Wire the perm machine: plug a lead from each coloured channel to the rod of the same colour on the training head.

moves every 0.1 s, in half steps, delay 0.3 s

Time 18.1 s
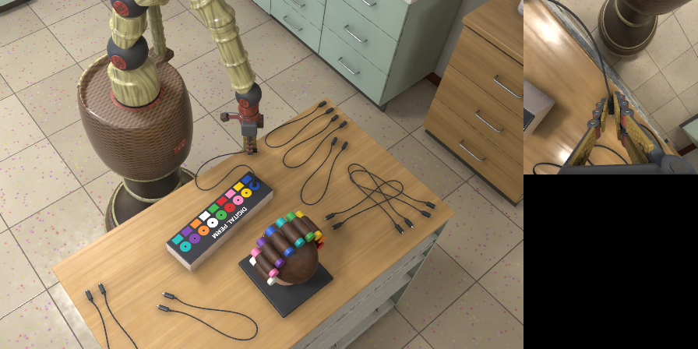C556 R498891540501600500498500600012e457726555

R491380577494482481500
R491386587496476478500
R492390591498474478500
R490390594499472476500
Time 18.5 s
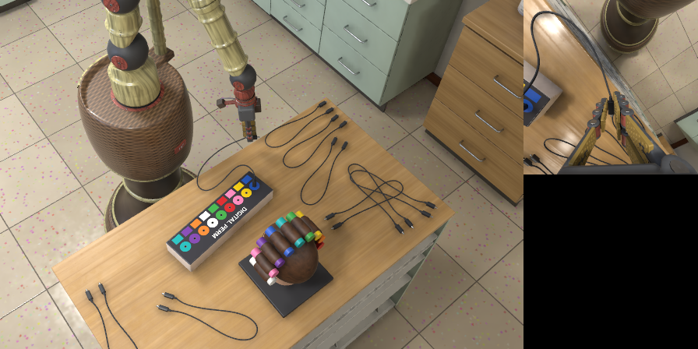C556 R497874545509600497493503600012e440714563

R492388593499472474500
R493386587500476469500
R498376562502486469500
R507368527502496471500e367502496
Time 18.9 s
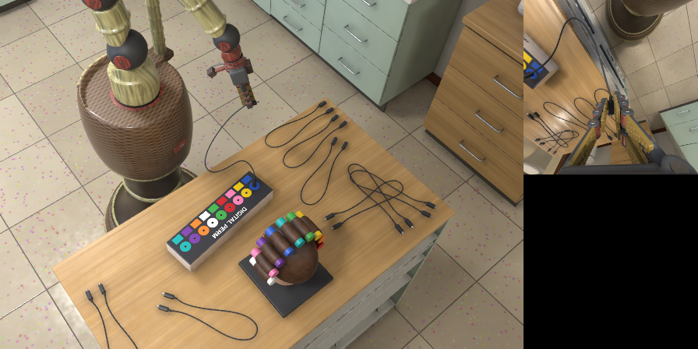C556 R496852563526597496478510597012e411705574

R519376472504510477500e398512508
R530394423505522483500e438516525
R531422388506534491500e482512534
R534436371505540497500e522496530
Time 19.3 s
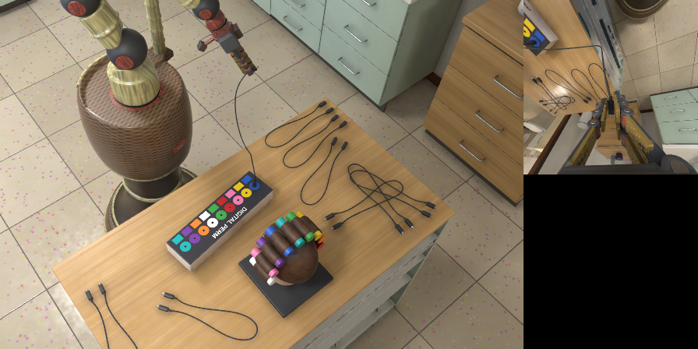C556 R495831576544590499470516594012e380704575

R532454363505542505500
R531462359507542507500
R528470356510542508500
R526474354512540510500
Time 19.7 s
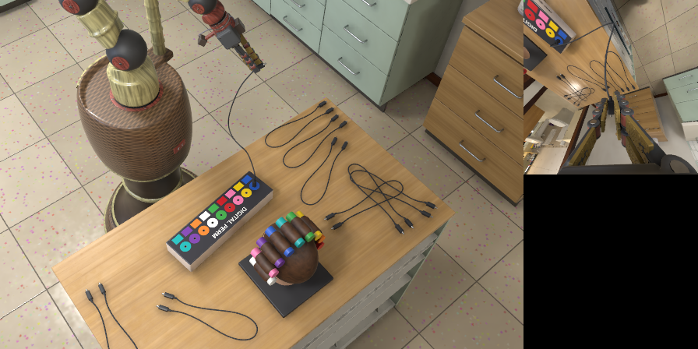C556 R502811557552585493490514599012e374706581

R524478355514538511500
R524480355514538509500
R522484355514536507500
R520486353516532507500
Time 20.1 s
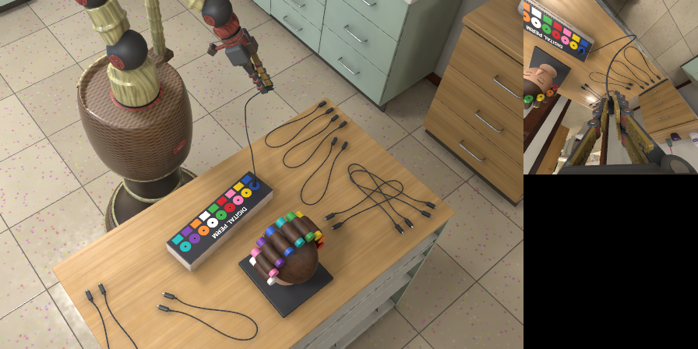C556 R507805533545588488514506599012e391703580

R516488354515530505500
R512490353515528503500
R506498354515528503500
R498506356517526503500
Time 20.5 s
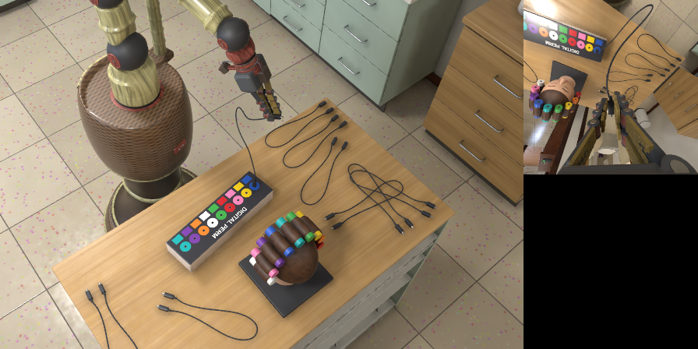C556 R513801501535593489539495592012e410702568

R482520359517526503500
R463536367519526504500
R439560390522524506500
R428580412524522507500
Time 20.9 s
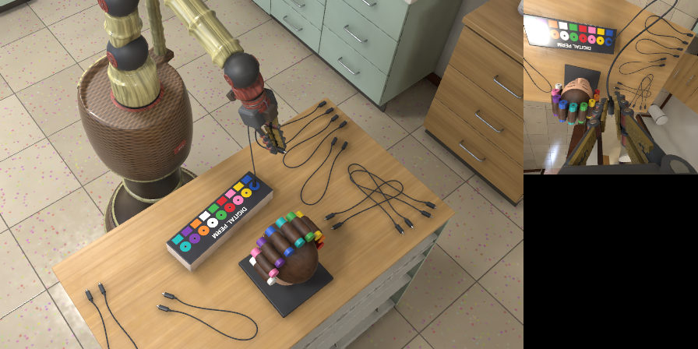C556 R515801472531595495556486582012e425707549

R442600432524518509500
R469608447522514510500
R502594467514506507500
R517564484505502503500
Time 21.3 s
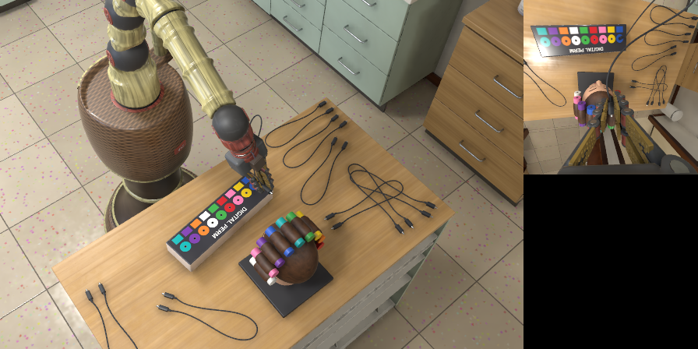C556 R505812448527596506569476568012e431716529

R514526499
hold
hold
hold
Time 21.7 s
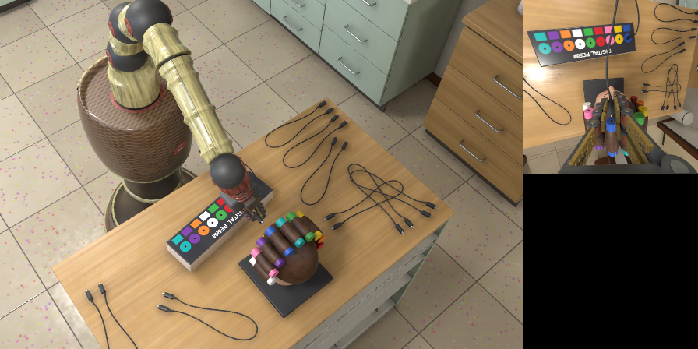C556 R503831439523596516574472561012e437727514

hold
hold
R501496504
R502494508
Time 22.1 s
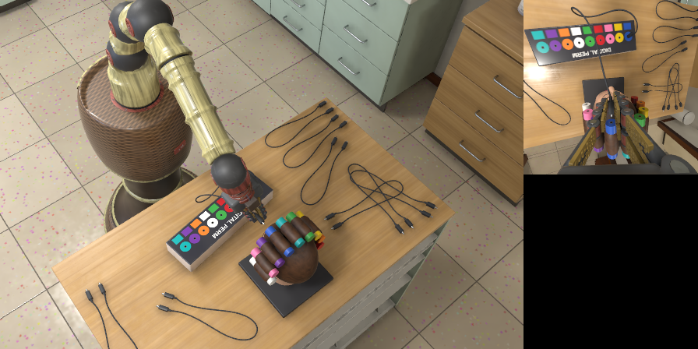C556 R503832440523596515574472561012e437727514

R502494508
hold
R501496504
hold
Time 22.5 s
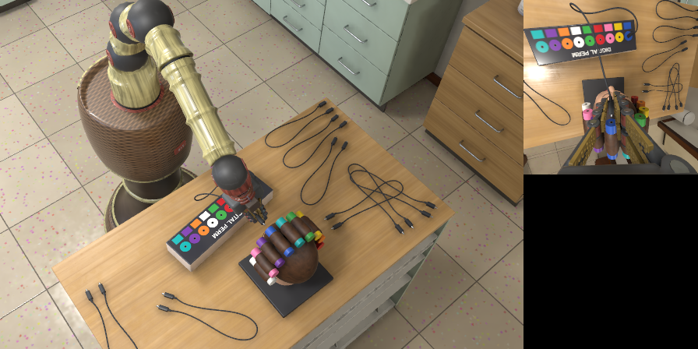C556 R503832439523596515574472561012e437727514

hold
hold
hold
R502498498
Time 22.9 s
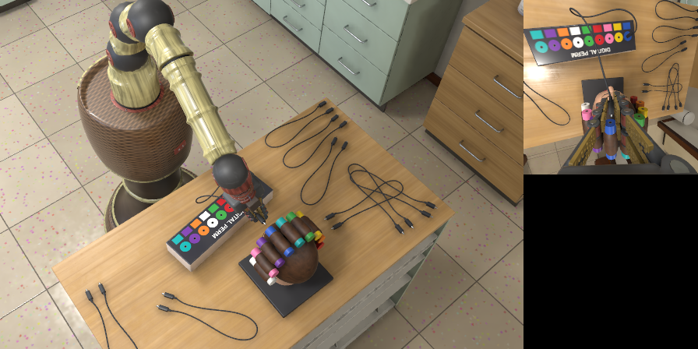C556 R504832440523596515574472561012e437727514

R504500491
R506500489
R508498490
R507498493
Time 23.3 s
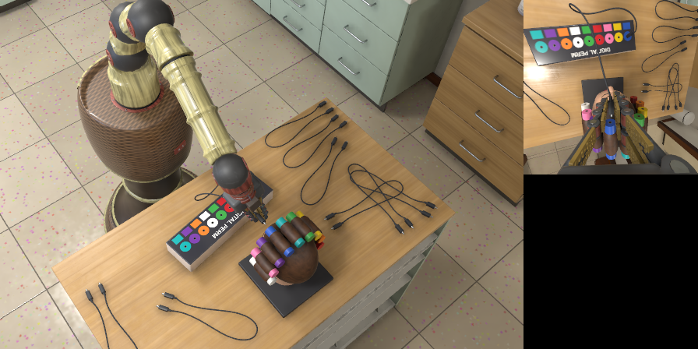C556 R504832440523596515574472561012e437727514

R507496495
R509496492
R509496492
R510496490
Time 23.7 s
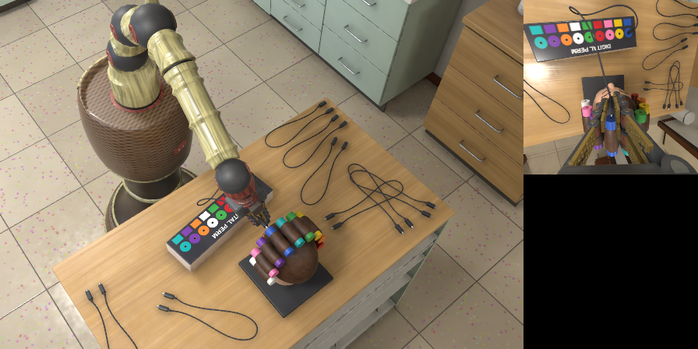C556 R506832437523596515574472561012e438729512

R512496489
R512498489
hold
R502496500
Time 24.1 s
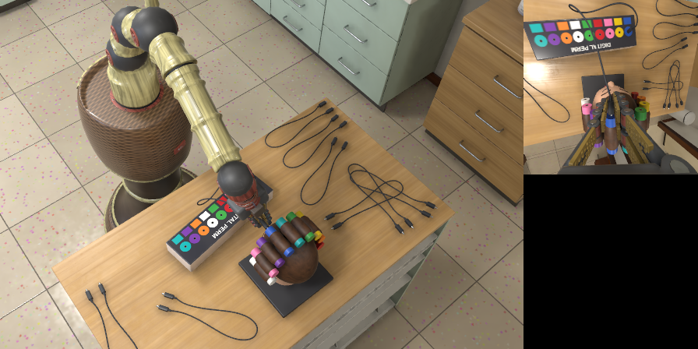C556 R507832436523596516574472561012e440731510

R499496504
hold
R499496504
R499496504
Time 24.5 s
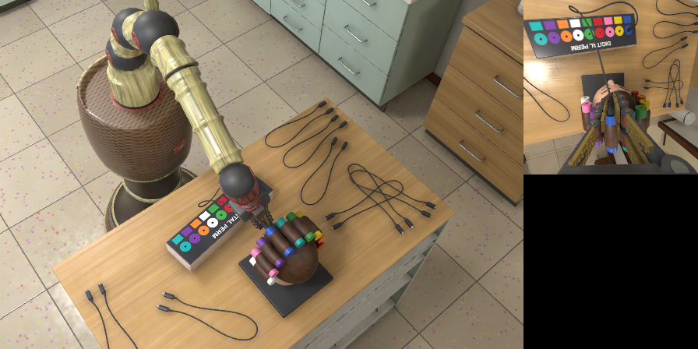C556 R507832435522596516574472561012e440732509

hold
hold
hold
hold
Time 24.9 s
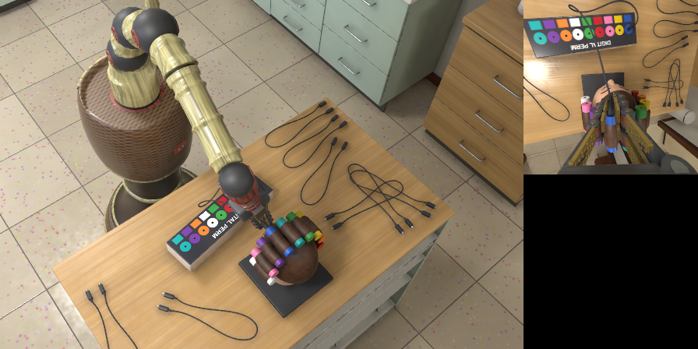C556 R507832435523596515574472561012e440731510

R497494507
hold
R495494507
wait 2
R497494505
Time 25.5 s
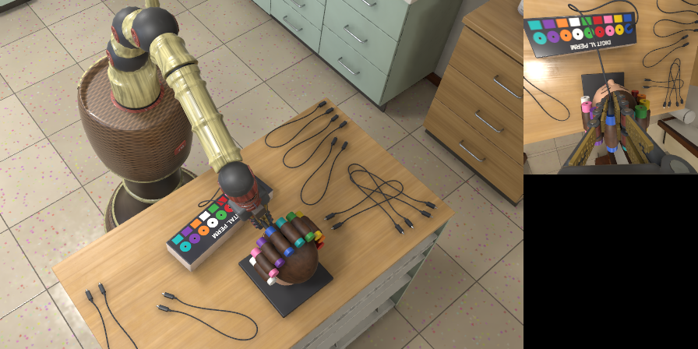C556 R507832435523596515574473561012e439731511

R497494505500500500510
R497494505500500500509
hold
hold
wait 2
